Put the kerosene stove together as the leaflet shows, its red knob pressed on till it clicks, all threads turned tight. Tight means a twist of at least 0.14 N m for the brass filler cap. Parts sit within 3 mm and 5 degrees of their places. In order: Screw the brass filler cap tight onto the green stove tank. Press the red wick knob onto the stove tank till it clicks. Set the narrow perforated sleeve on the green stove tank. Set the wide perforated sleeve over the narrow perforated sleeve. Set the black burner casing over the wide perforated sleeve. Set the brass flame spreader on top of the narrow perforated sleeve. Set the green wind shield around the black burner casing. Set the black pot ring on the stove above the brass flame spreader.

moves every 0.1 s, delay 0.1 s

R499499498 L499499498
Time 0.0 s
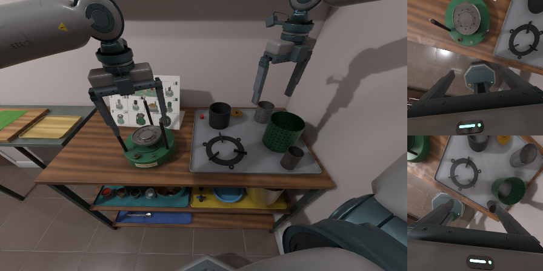C544 R558569364500600500593500537128e621490307 L453577336500600500593500537128e382524293

R500496498 L500497498
R500490498e498491502 L500490498e501492501
R500481499e498482502 L500481499e501483501
R499472499e497474502 L499472499e501475501
R499467498e497472502 L499468498e501472501
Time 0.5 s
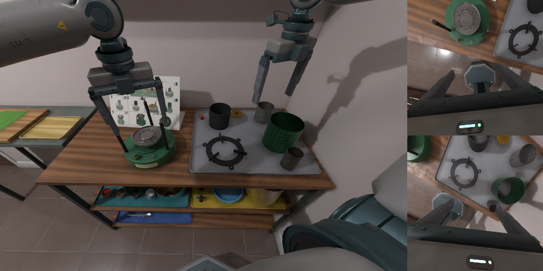C544 R558569364500600500593500537128e621490307 L454577336500600500593500537128e382523293

R499467498e498472502 L499468498e501472501
R499468498e498472502 L499469498e501473501
R499471498e498472503 L500471499e501474501
R499474499e498472503 L500474499e500475501
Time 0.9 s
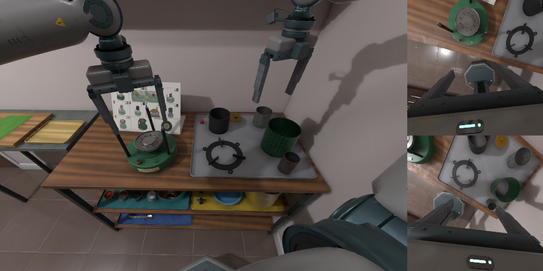C544 R558567364500600500593500537128e621490307 L453576336500600500593500537128e382523293

R499479498e498475504 L500479499e500478502
L499488498
R500494498
hold
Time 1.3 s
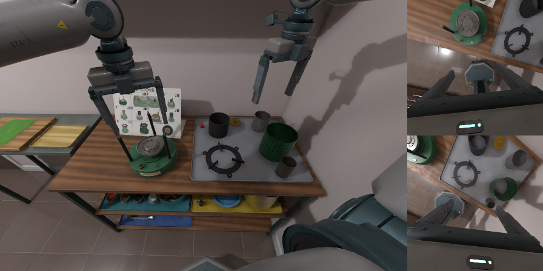C544 R558569364500600500593500537128e621490307 L454577336500600500593500537128e382524293

hold
B501500501
B507504507
B518509516
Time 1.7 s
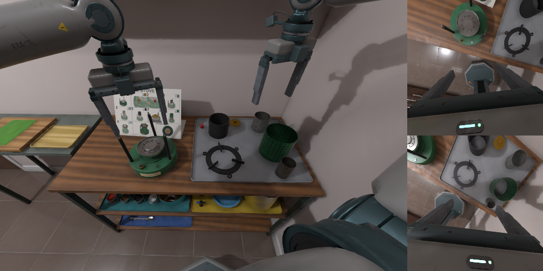C544 R558569364500600500593500537128e621490307 L453577336500600500593500537128e381524293

B529515526
B538520535
B544523540
B545524541
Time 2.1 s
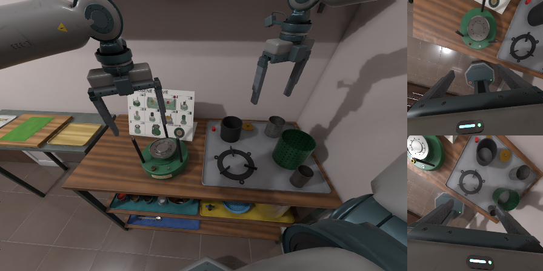C544 R557569365500600500593500537128e619490309 L452577337499600500593501537128e379524293

B543523540
B537520535
B529515528
B518510518
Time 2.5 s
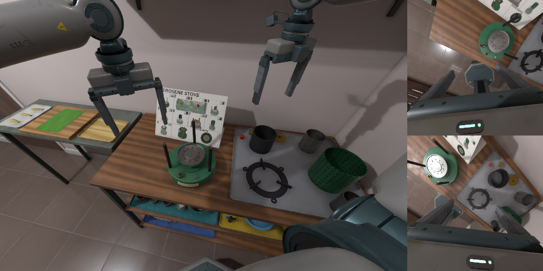C545 R559569364500600500593500537128e623490306 L454578335500600500593500537128e383524292

B508504508
hold
hold
hold
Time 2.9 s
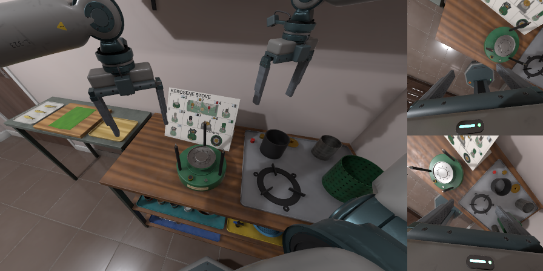C545 R559569363500600500593500537128e623490306 L454577335500600500593500537128e383524292

hold
hold
hold
hold
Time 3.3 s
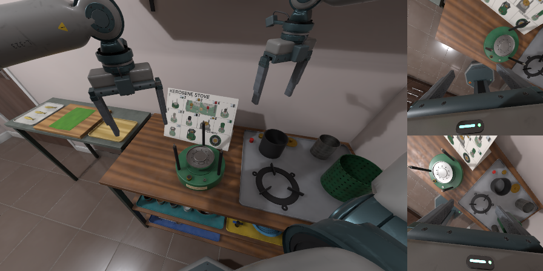C544 R558569364500600500593500537128e621490307 L453577336500600500593500537128e381524293

hold
hold
hold
hold
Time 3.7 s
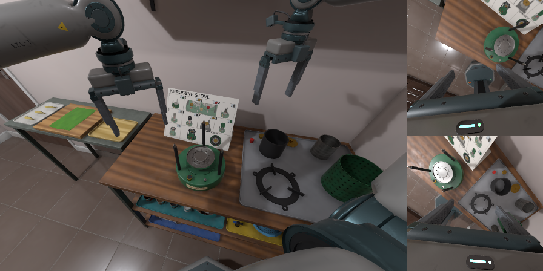C544 R559569364500600500593500537128e621490307 L454577336500600500593500537128e381524293

hold
hold
R501498498
R502498498500501501500
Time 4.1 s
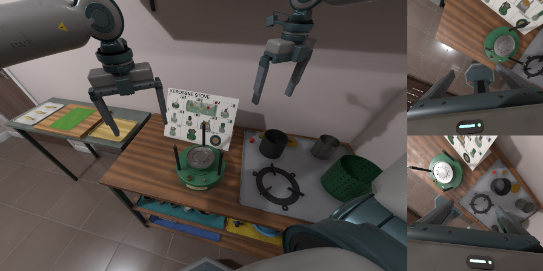C544 R558569364500600500593500537128e621490307 L453577336500600500593500537128e382524293

R504498498500502502500
R505497498500503502500
R507496497500504503500
R508496497501504503500
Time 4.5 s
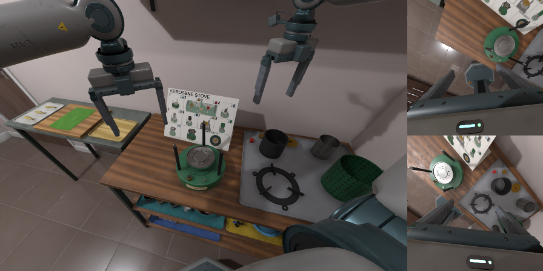C544 R560569364498600500593502536128e623491307 L454577336500600500593500537128e382524293

R510496497501505504500e512507491
R511496496500506505500e514509490
R512496496500506506500e516511489
R513496496500507507500e518514489
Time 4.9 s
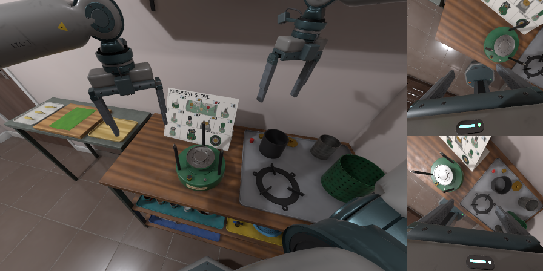C544 R563568364494600501595506531128e627494303 L453577336500600500593500537128e382524293

R513497495500507508500e519517489
R513498495499508508500e521520488
R512498495499508509500e521523489
R512500495498508510500e521525489
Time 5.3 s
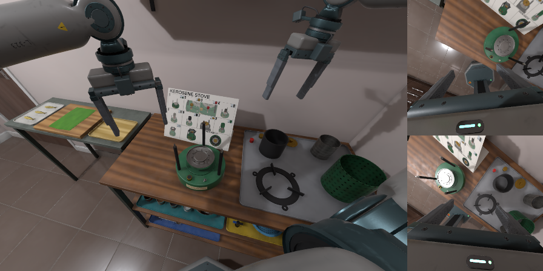C544 R567567363485599501596514523128e634500299 L453577336500600500593500537128e381524293

R510500494498507511500e522528489
R509502494498507511500e521531490
R506502494498507512500e520534492
R504503494497506513500e519537494
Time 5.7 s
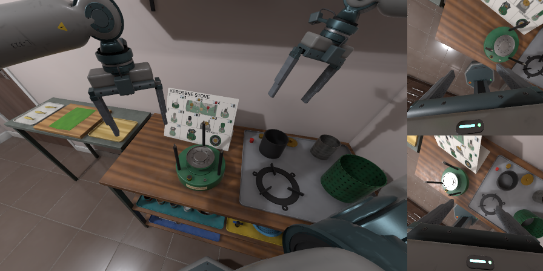C544 R571567362473596501595526514128e642509294 L453577336500600500593500537128e381524293

R500504495497505514500
R497505495496505514500
R493506496496504514500
R489505496496503514500e510545506
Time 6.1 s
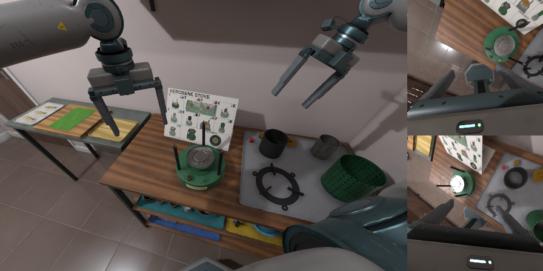C544 R571569360459591500591541507128e648522292 L453577336500600500593500537128e381524293

R484505496496501514500e507546510
R480504496495500515500e504546513
R476503497495499515500e501547516
R472501497495498514500e497548521
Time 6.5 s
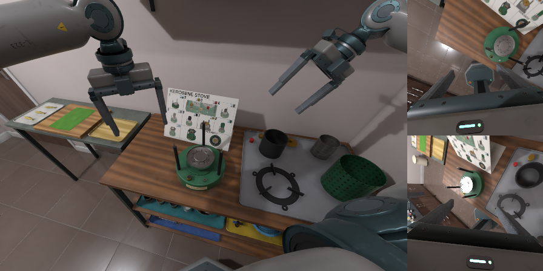C544 R567571360444583497583556502128e651537294 L453577336500600500593500537128e381524293

R468499497495496514500e492548527
R464497496495494513500e488546531 Le501501501
R461494496495493513500e484543534
R458492496496492511500e480540537
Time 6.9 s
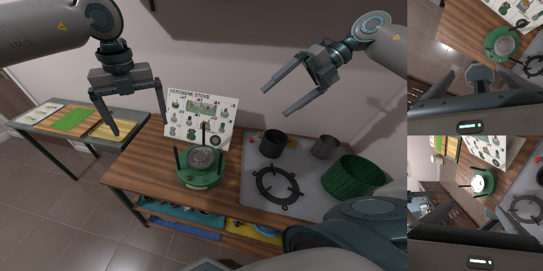C544 R558571360432573490573568501128e650550300 L453577336500600500593500537128e381524293

R457492496496491509500e476532540
R460496498497491505500e475525538
R466502501499492501500e473517538
R472509505500493497500e474510535
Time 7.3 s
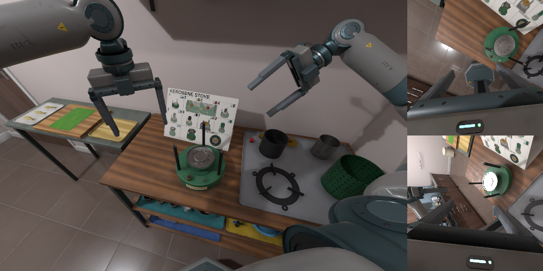C544 R545570359426564480565576504128e643561312 L453577336500600500593500537128e381524293

R476513507502493494500e474506533
R479514509503493492500e474500532
R479514509504493490500e474494531
R480512509504493489500e472493531
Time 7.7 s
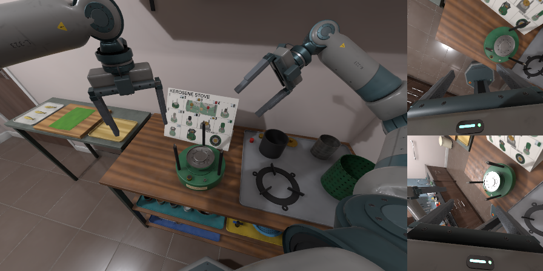C544 R536573361431568475568572511128e636564323 L453577336500600500593500537128e381524293

R481510509504494488500e472489530
R482508510505494488500e471486529
R484507510506494488500e473483526
R485504510506495487500e473479525
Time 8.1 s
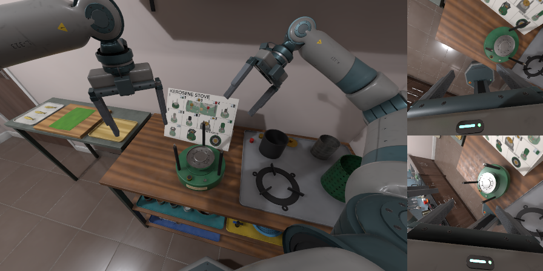C544 R530578365443577473576563519128e627561332 L453578336500600500593500537128e381524293

R488502510507495487500e474477522 L500499498e501502501
R489500510507496487500e474475520
R491498510507496487500e475474518
R493497511507497486500e476474516
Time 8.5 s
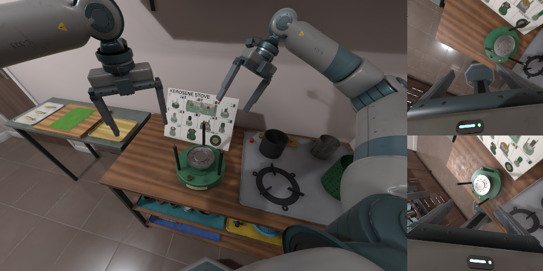C544 R526579369456586475582550528128e619553339 L454577336500600500593500537128e382524292

R495494511508497487500e477473514
R497493511508498487500e478473512
R499492511508498488500e479472510
R500491510507499488500e481474508
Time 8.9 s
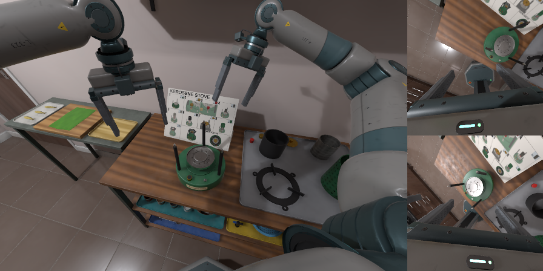C544 R524578373470594481587535534128e612545343 L454577336500600500593500537128e382524293

R501490510507499488500e482472506
R501490510507500489500e483475505
R503489509507500490500e486476503
R503489508507500491500e486479503
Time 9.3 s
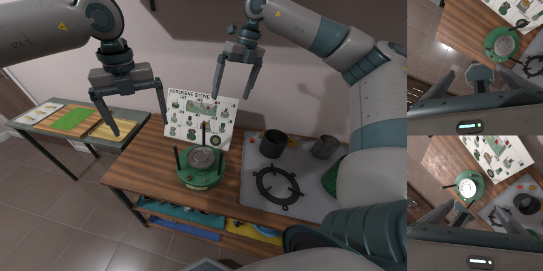C544 R525575377483598488591520537128e607536345 L454577336500600500593500537128e382524293

R504489507506500492500e487479502
R503490507505500492500e488483502
R503490506505501493500e489486502
R503491505504501494500e491487501
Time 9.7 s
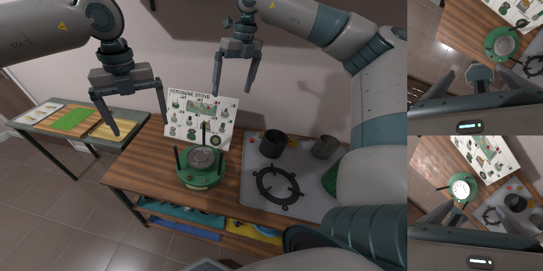C544 R526572380493600495592509538128e604529346 L454577336500600500593500537128e382524293

R502492503504501495500e492489501
R502494502e494490500
R501495501502500498500e496494500
R501497500
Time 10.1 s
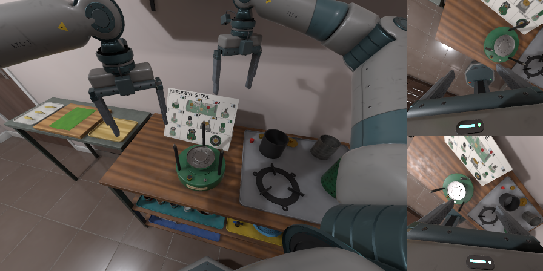C544 R527570381499600499593502537128e602525345 L454577336500600500593500537128e382524293

R500498499501500499500
hold
hold
hold
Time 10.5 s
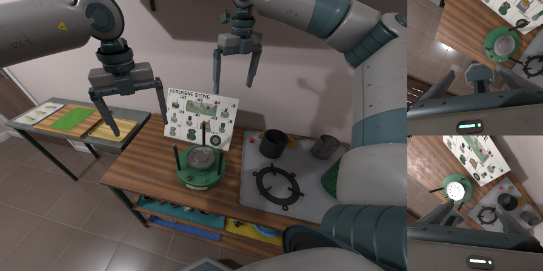C544 R527569382500600500593500537128e601524345 L454577336500600500593500537128e382524293

hold
R499498498
R499497497
hold
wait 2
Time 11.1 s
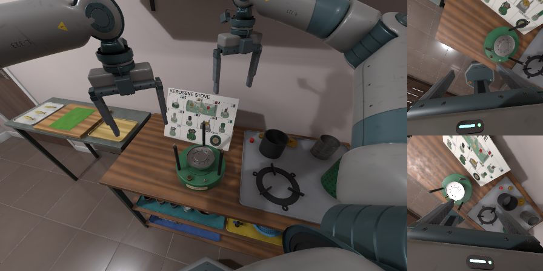C544 R527569382500600500593500537128e601524345 L454577336500600500593500537128e382524293

R499498497 L498499498
R500494497 L494499495
R501492497 L488499491500498500500
R505499497500502500500 L475499482500497500500
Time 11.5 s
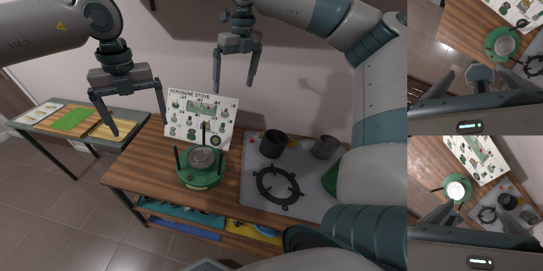C544 R527568381500600500593500537128e601524345 L453577335500600500593500537128e381524292

R510512496500504500500 L463499474500495500500
R516532497500506500500 L451499467500493500500
R520547498500507500500 L444499462500492500500e452506455
R526557503500508500500 L440499460500492500500e451506448
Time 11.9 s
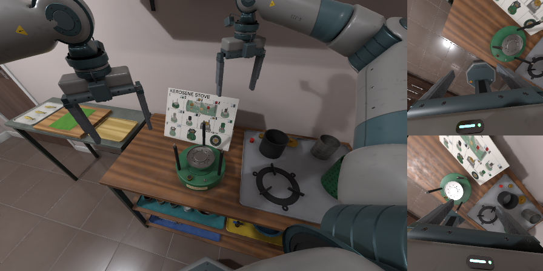C544 R531574381500600500594500533128e604526344 L441577327500600500590500543128e372525285

R531560507500509500488 L439499459500492500500e452508444
R536559515500509500500 L442500460500492500500e458509445
R538556521500509500479 L448499464499493500500e465509450
R540553527500509500500 L460499472499495500500
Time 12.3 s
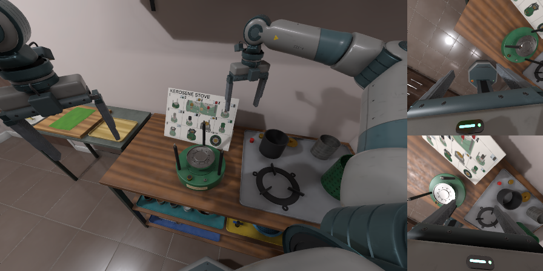C544 R541593385500600500597500524102e613536342 L422577315500600501586499551128e356527267

R541552531500509500482 L472499480499496500500
R542551533501509500500 L484499489
R543550534501510499483e507519497
R542549534501510499500e503516499
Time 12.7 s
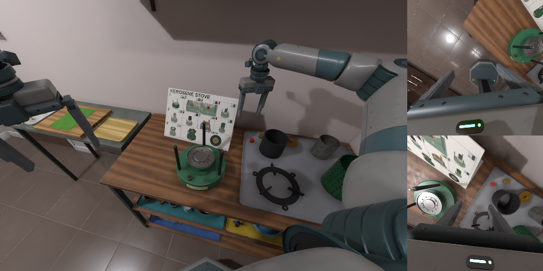C544 R554610395500600499599501514067e619544339 L413577309501600500584499554128e349529256

R542549534501510500491 L499500498
R541549534501509500500
R541549534501509500500
R541549534501509499500
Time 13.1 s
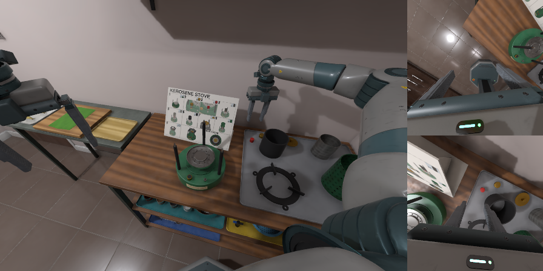C544 R568626406499600499600501503055e620549339 L412576309500600500584500554128e349529256

R541550533501509499500
R543550530502510499500
R543550526502511500500
R540549519502511500500
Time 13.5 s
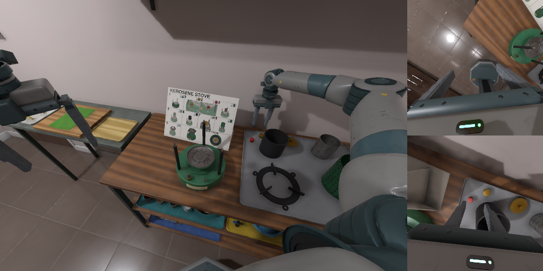C544 R581643417500600498600500492055e617556341 L412577309500600500584500554128e349529255

R532547513501510500500 L500499498
R520539507
R510528503501504499500
R504515501
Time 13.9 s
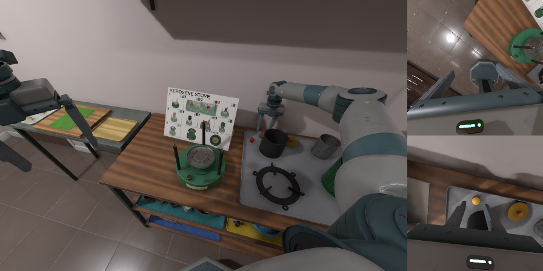C544 R592658421499600499598500482055e613564343 L412576309500600500584500554128e349529255

hold
R500501499
hold
hold
hold
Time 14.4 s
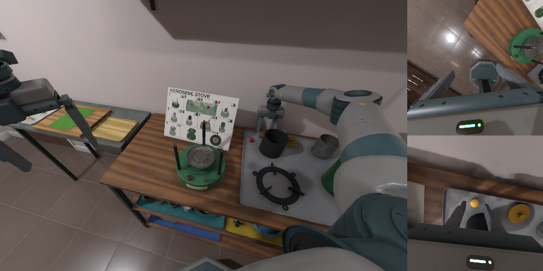C544 R592661422500600499598500481055e613566343 L412576309500600500584500554128e349529256

hold
hold
L499499497
hold
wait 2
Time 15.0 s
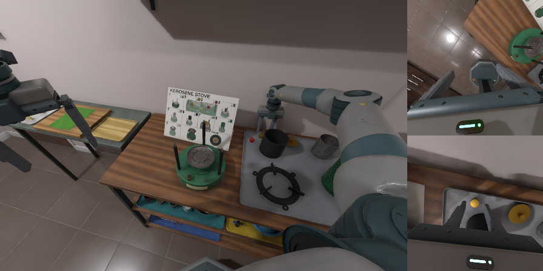C544 R592661422500600499598500481055e613566343 L412576309500600500584500554128e349529255

L499499498
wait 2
R499502498
R499507498500500500490
R500514498e491506504
R500519499
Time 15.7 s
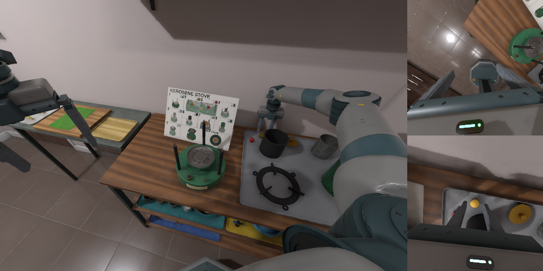C544 R592663422500600499598500481045e612566343 L412576309500600500584500554128e349529255

R500518499
R500515499
R499508499
hold
